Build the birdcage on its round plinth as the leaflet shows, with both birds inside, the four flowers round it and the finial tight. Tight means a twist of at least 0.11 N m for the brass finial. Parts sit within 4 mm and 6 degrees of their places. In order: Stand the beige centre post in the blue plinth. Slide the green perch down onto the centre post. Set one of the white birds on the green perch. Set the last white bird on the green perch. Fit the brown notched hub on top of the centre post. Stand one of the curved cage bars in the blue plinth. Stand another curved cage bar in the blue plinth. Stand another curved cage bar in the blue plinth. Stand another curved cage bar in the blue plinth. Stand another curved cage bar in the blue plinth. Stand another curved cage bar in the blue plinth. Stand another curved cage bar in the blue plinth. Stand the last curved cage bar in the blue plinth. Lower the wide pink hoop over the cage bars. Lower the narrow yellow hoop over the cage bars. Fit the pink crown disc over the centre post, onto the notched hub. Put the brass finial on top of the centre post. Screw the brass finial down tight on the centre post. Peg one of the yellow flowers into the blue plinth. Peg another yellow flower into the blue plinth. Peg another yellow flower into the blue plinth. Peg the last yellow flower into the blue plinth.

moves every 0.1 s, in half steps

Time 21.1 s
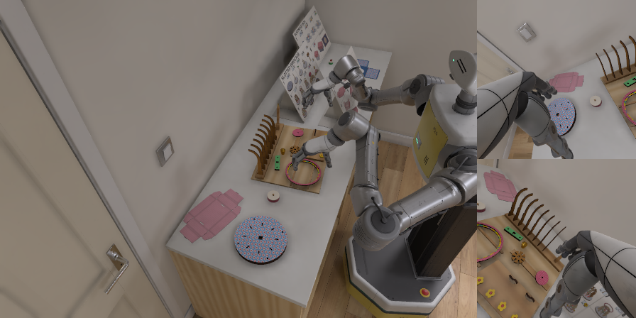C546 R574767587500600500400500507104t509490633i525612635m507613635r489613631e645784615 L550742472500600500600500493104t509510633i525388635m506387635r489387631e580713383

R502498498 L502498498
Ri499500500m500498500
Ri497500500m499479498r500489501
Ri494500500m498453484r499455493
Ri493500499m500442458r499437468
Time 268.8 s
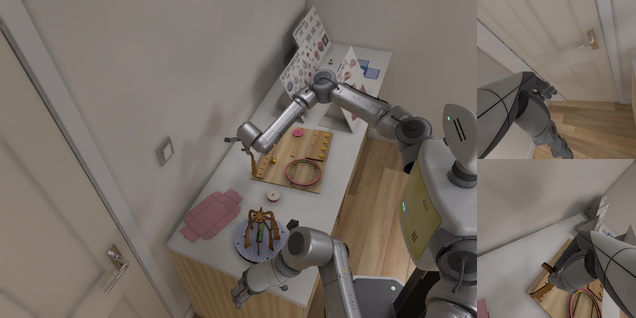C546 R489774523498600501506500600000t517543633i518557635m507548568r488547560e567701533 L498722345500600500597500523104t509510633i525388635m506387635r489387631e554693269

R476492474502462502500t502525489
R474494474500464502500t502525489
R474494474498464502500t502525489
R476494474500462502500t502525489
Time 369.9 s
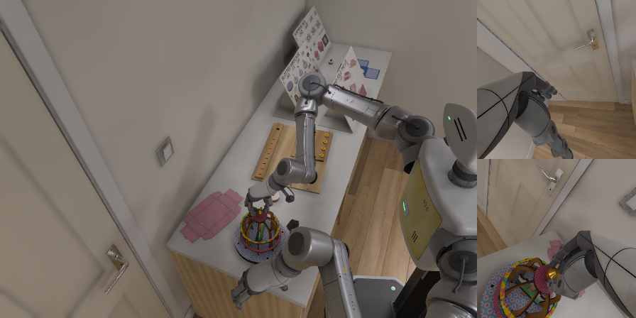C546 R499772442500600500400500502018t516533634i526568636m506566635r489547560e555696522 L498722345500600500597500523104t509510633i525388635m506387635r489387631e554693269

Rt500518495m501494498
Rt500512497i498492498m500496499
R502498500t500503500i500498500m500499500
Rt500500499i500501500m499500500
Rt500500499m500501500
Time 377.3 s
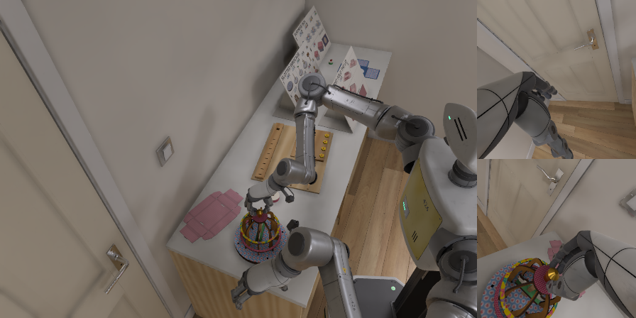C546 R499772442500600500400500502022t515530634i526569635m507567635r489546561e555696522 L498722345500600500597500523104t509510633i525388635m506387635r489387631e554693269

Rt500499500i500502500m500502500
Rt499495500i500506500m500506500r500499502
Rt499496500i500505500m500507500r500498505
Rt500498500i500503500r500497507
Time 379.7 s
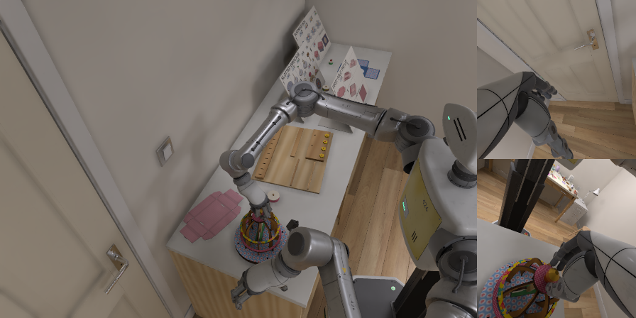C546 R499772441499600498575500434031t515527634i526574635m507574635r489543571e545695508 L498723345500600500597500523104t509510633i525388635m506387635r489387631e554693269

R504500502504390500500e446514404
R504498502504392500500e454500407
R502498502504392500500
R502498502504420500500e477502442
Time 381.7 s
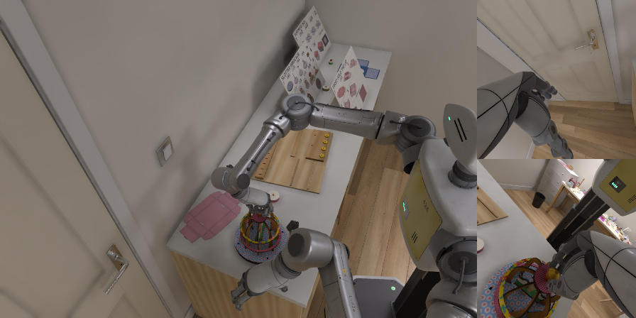C546 R499772441499600501598501481018t516532634i526568635m507566635r489544566e537696492 L498723345500600501597500523104t509510633i525388635m506387635r489387631e554693269

R504498506498608500500t501514496i499493498m500493497r500501497
R502498504498610500500t501516496i499492498m500492497r500501497e543488579
R502498502498610500500t501517495i499491498r500501497
R502498502498610500500t501517495r500501497e552470576
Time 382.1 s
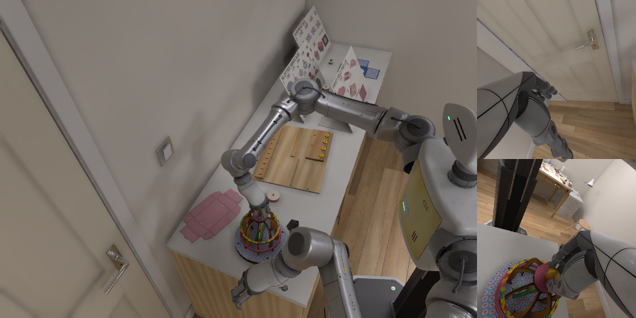C546 R499772441500600502552502415018t516532634i526567635m507565635r489545562e545693509 L498722345500600500597500523104t509510633i525388635m506387635r489387631e554693269

R504498502496610500500t501516495
R504498502496600502500t501517495r500501499e546450550
R504498502498588502500t501517495i498492497
R502500502498578502500t501517495e518420497
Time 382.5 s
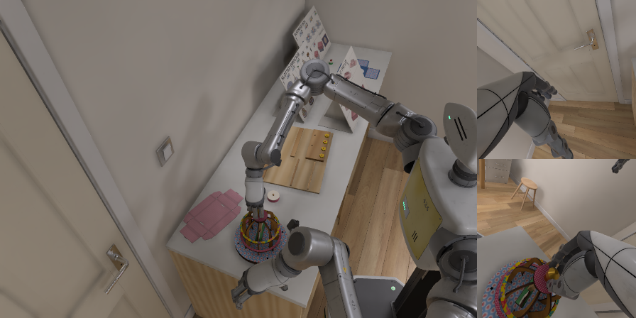C546 R499772442501600501490502401018t516532634i526567635m507565635r489546561e555681519 L498722345500600500597500523104t509510633i525388635m506387635r489387631e554693269

R502500500498560502500t501517495
R502498500498542502500t501517495e495426460
R504498500500530502500t501517495e496454472
R510500495498524500500t501517495r499501500
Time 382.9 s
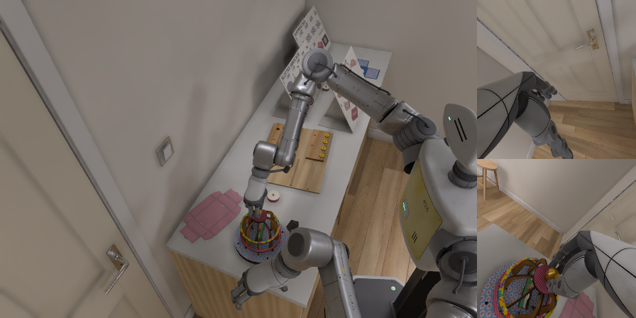C546 R498772441500600501453501412018t516532634i526567635m507565635r489546561e555665513 L498723345500600500597500523104t509510633i525388635m506387635r489387631e554693269

R512500497498524500500t501517495
R506498505498526502500t501516495
R502498504498526502500t501517495
R502498500500526500500t501517495
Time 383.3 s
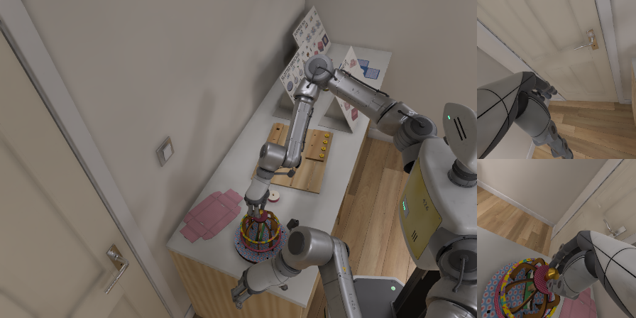C546 R499772442500600500437501422018t516532634i526567635m507565635r488547561e560678524 L498722346500600500597500523104t509510633i525388635m506387635r489387631e554693269

R502500498500542500500t500517495
R502500498500574500500t500517495
R504498502500600502500t500517495e488572499
R502498502500608502500t500517495
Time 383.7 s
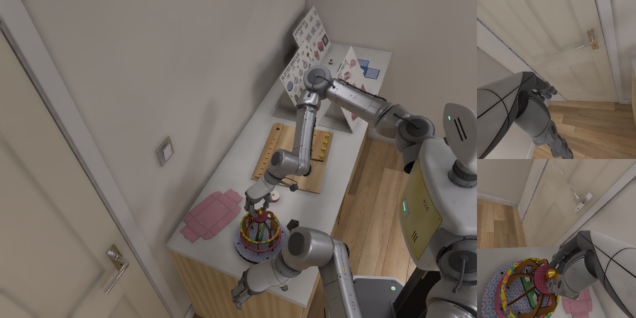C546 R499772442501600500404501472018t516532634i526567635m507565635r488547561e560692527 L498722345500600500597500523104t509510633i525388635m506387635r489387631e554693269

R502498498500588502500t500517495
R504498496502544502500t500517495
Rt500517495
Rt500517495
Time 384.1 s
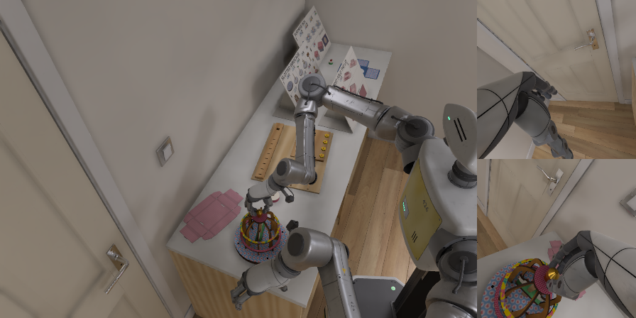C546 R499772441500600500400500501018t516532634i526567635m507565635r488547561e556697523 L498723345500600500597500523104t509510633i525388635m506387635r489387631e554693269

Rt500517495
Rt500517495
Rt500516495m499493497
Rt500508498i499496499m500497499
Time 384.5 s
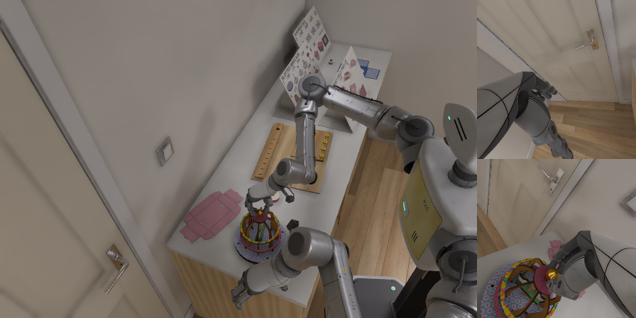C546 R499772442500600500400500501018t516532634i526567635m507565635r488547561e555697522 L498722345500600500597500523104t509510633i525388635m506387635r489387631e554693269

R502500502t500499500i500501500m501500500
R502500502500472500500m500501500
R502500502500428500500i500501500m500501500e530472528
R504500502500400498500t500500499i500501500m500501500
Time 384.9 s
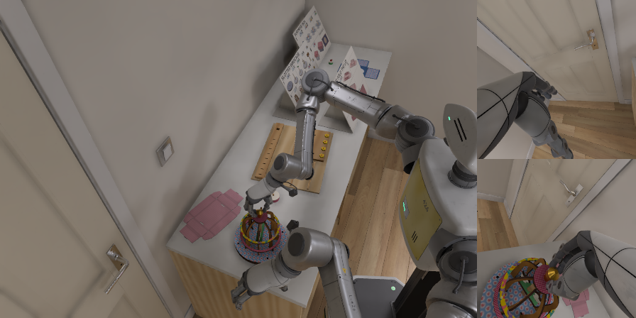C546 R499772441500600501403500476021t515530634i526569635m507567635r488547561e559694526 L498723345500600500597500523104t509510633i525388635m506387635r489387631e554693269

R504498502500390498500t500499500i500501500m500502500
R502496502496410500500t499495500i500505500m500506500r500499501
R500494500496442500500m500507500r500498505e488436475
R500496498498462500500t500498500r501497507e479432462
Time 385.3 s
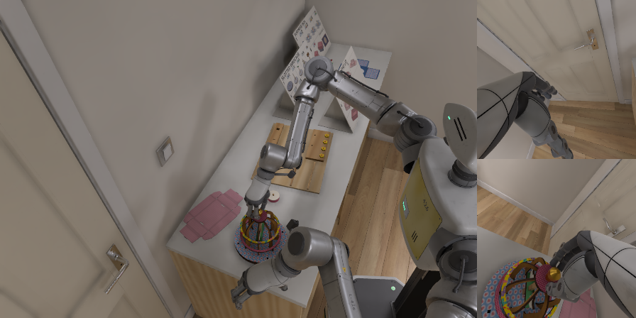C546 R499772442500600501440501420031t515526634i526574635m507573636r489545564e560681525 L498722345500600500597500523104t509510633i525388635m506387635r489387631e554693269

R502498498498466500500r501498507
R500498502500468500500r501499505e473430442
R498496504502470500500r500500504e486488479
R504498500502466500500e495544512
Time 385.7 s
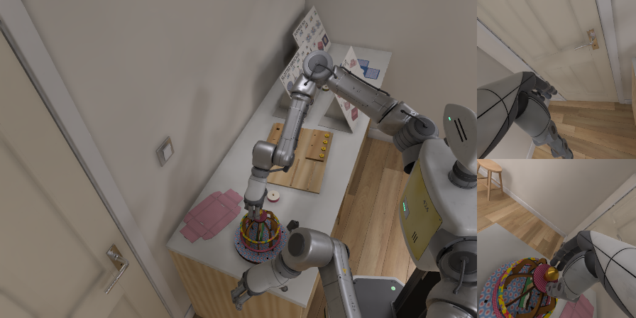C546 R498772442499600501462500408031t515527634i526574635m507574636r489544571e557670517 L498723345500600500597500523104t509510633i525388635m506387635r489387631e554693269

R508498499500450498500i499500500e496586526
R506498502500436498500e489596517
R506498500500426498500
R504498498500410498500e459568463
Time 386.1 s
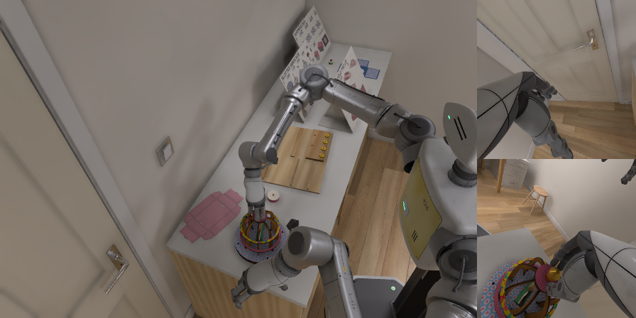C546 R499772442499600500512500401031t515527634i525574635m507574636r489544571e555687521 L498722345500600500597500523104t509510633i525388635m506387635r489387631e554693269

R502498498500396498500
R502498498502392498500e439546421
R504500500502392500500
R502498500502390500500e444518404
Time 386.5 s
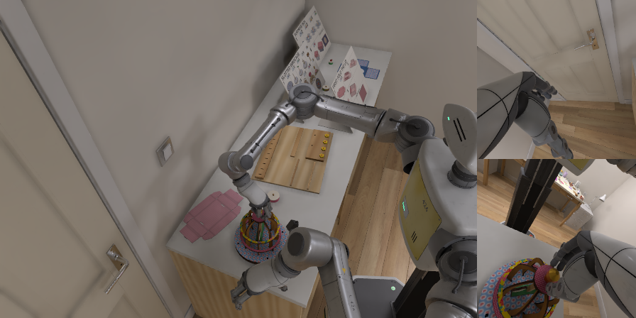C546 R499772442499600498581500441031t515527634i525574635m507574636r489544571e544697507 L498723345500600500597500523104t509510633i525388635m506387635r489387631e554693269

R502500502504390500500e450502402
R502498502506392500500
R504498502506398500500e468502424
R502498502504436500500
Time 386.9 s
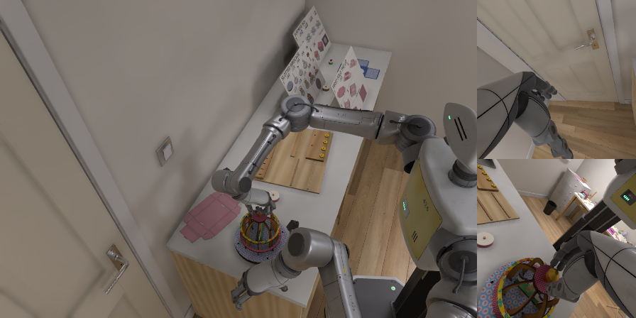C546 R499772441500600498599500513031t515527634i525574635m507574636r489544571e536697491 L498723345500600500597500523104t509510633i525388635m506387635r489387631e554692269

hold
hold
Rt500501500i500498500m500498500
Rt501504500i500495500m500494500
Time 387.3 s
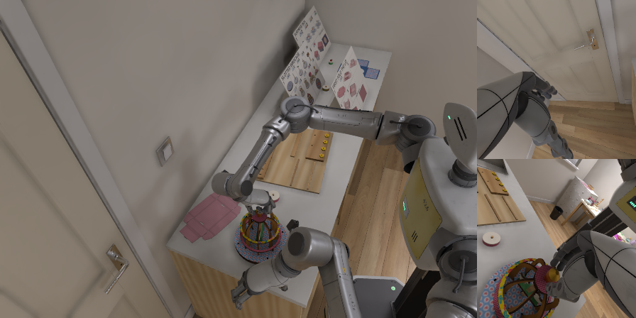C546 R499772442500600499599500517030t515527634i525573635m507573636r489544571e535696489 L498722345500600500597500523104t509510633i525388635m506387635r489387631e554692269

hold
Rt501504500i500495500m500494500
Rt501503501i500495500m500494500
Rt500499500i500495500m500494500
